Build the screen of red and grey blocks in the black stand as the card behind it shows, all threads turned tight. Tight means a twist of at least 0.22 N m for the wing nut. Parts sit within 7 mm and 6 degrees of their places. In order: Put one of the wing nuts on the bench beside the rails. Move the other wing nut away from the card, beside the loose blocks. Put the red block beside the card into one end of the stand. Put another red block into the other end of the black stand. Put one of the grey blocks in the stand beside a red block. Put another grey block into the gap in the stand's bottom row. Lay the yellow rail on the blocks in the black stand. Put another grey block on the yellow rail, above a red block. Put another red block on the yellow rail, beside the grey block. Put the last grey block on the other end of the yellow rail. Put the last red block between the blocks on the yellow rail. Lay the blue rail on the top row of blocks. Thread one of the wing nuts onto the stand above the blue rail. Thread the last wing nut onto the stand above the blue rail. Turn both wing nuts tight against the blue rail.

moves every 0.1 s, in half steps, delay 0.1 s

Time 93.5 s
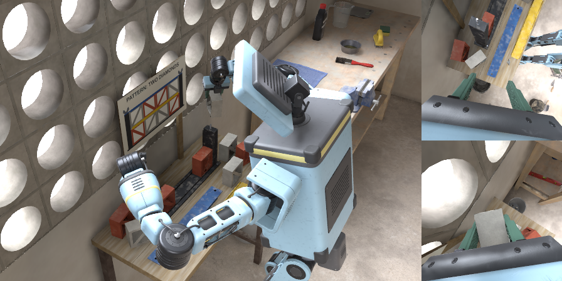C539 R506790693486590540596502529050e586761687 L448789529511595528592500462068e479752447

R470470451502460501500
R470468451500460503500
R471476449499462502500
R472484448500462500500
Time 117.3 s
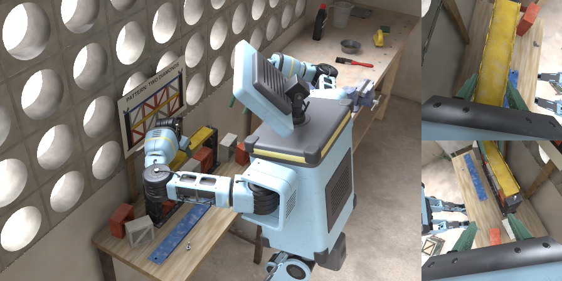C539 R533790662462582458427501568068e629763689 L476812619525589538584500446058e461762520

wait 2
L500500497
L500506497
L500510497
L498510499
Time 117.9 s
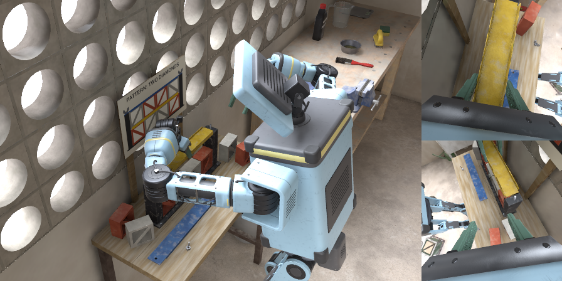C539 R533790662462582458427501568068e629763689 L476813619525589538584500446058e461763520

L498512499
L501516498
L501524498
L500532500
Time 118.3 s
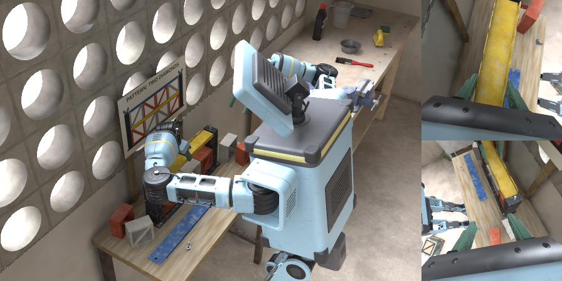C539 R533790662462582458427501568068e629763689 L476818618525589538584500446058e462766520

L500538500
L501540498
L501538498
L501536498
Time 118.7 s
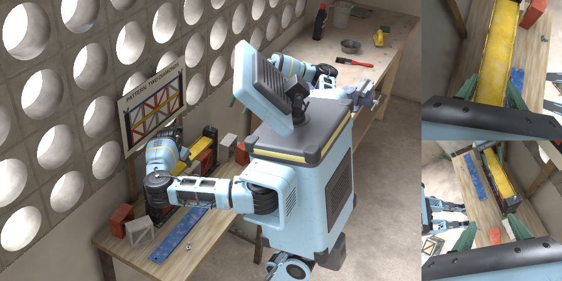C539 R533790662462582458427501568068e629763689 L476827619525589539584500446058e462771521

L500534500
L500532500
L501524498
L500516497
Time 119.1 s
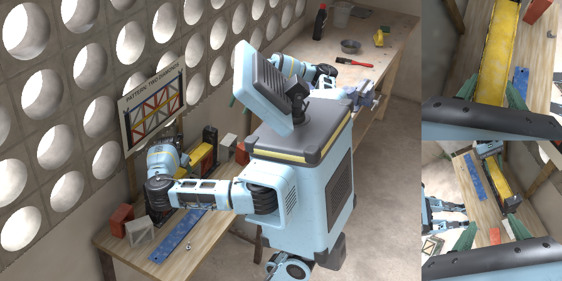C539 R533790662462582458427501568068e629763689 L476835619525589538584500446058e463775521

L498510499
L500508500
L500506500
L501506498
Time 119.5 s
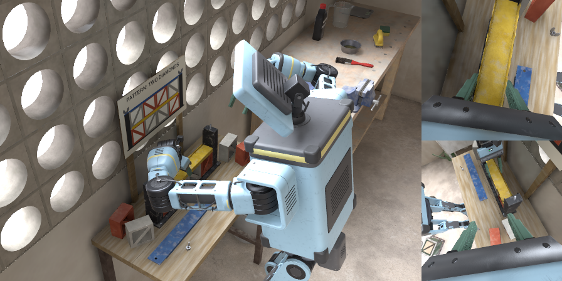C539 R533790662462582458427501568068e629763689 L476838619525589539584500446058e464776521

L501502498
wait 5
L500498500
hold
hold
L500502500500500500518
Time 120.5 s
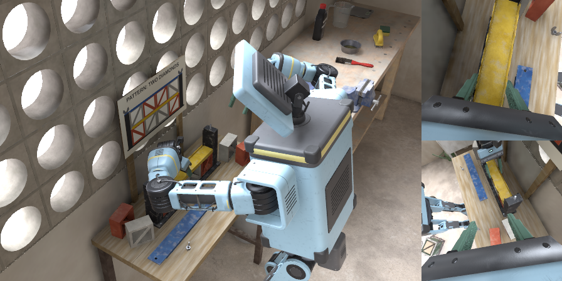C539 R533790662462582458427501568068e629763689 L476839619525589539584500446058e464776521

hold
hold
hold
hold
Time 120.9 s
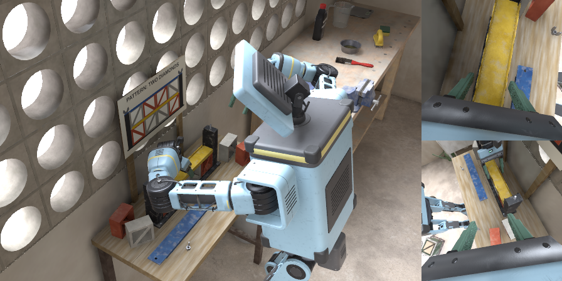C539 R533790662462582458427501568068e629763689 L476839619525589539584500446076e464777522

hold
hold
L500500500
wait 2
R499522512500496500500 L493476489
R498544526501494498500 L486452479
R498564539502490497500 L481436470
R497576549504488498503 L482430461501498498500e484458455
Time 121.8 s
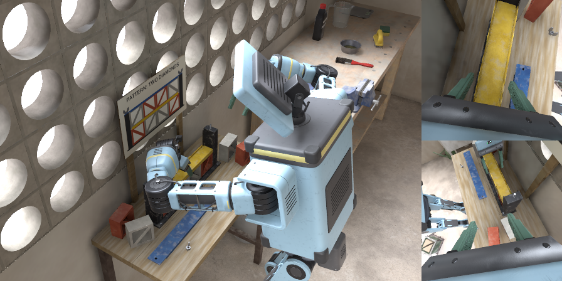C539 R533796666464583457424501565068e628765689 L474832616525589539584500446076e462772517

R498580554504488498500 L479428446504496498500
R498580554504488498500 L478430430504494498500
R499584550505488496500 L481438417505492496500
R497584546505488496500 L482442412505492496500
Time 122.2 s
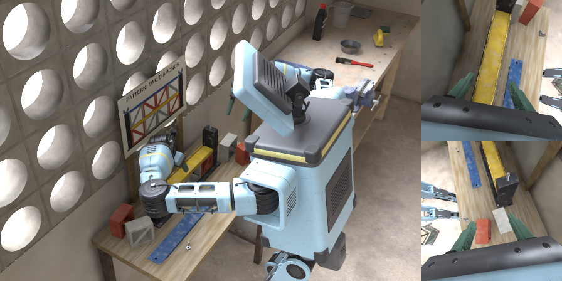C539 R532814677470584456418501558071e624771689 L470817603524588542586501450076e459765499

R493586538505488496500 L482448410505494496500
R492584527504488498500e467526500 L481452407504494495500
R492568514504490498500 L483452405504494495500
R492546504503492500500 L484452406504494498500
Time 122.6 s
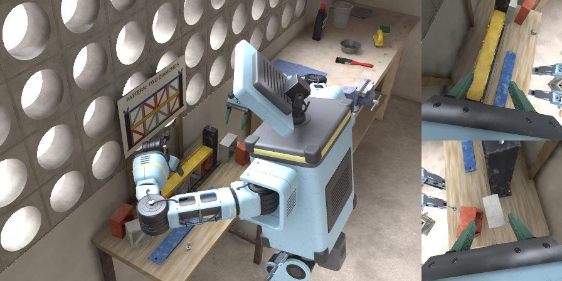C539 R531832684476586455413502550071e618776688 L466806582524585547589500454076e462761477

R496524499 L483454405504494498500
R500512500 L483456405505494496500
R500504500 L484456406505494496500
R500502500501500498500 L486456411502496497500
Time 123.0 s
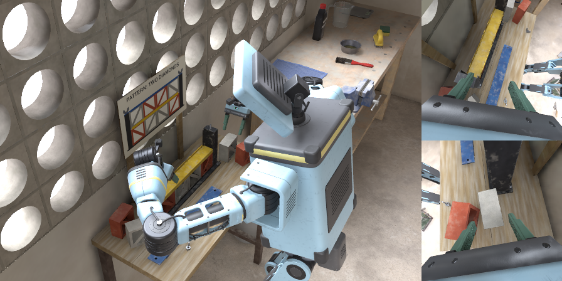C539 R530837684477587456412501548071e616778688 L462797564522583550591501458076e469759462

R500500500 L487464429501496498500
L490474451501496498500
L494486475501498498500
L496494489
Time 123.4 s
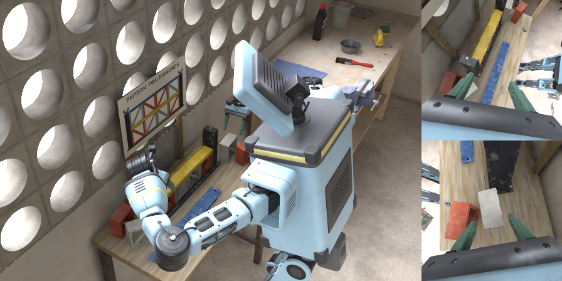C539 R530837684478587456412501548071e616778688 L460789548522582553592500462076e478757448

hold
hold
L500500500
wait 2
R496516492
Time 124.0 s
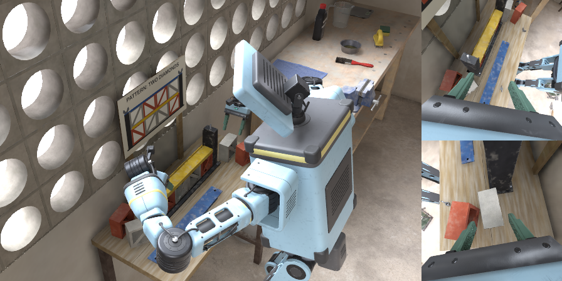C539 R530837684478587456412501548071e616778688 L459789547522582553592500461076e478757448

R492530484
R489538479
R488536480
R491532485
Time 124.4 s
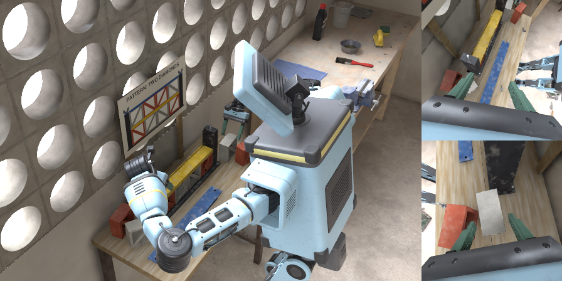C539 R528845680478587456412502548071e614781687 L459789547522582553592500462076e478757448

R494526488
R495520491
R496516492
R498508496
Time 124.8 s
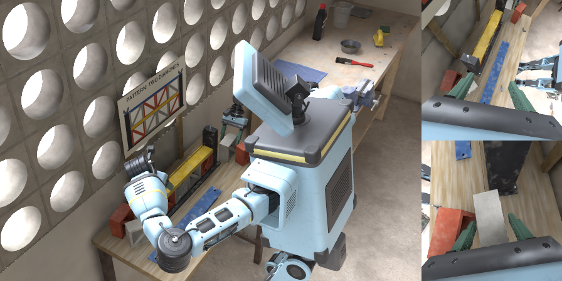C539 R527849678478587456412501548071e613783687 L459789547522582553592500461076e478757448

hold
hold
R500500500500500500460
R500500500500500500460
R500500500500500500460
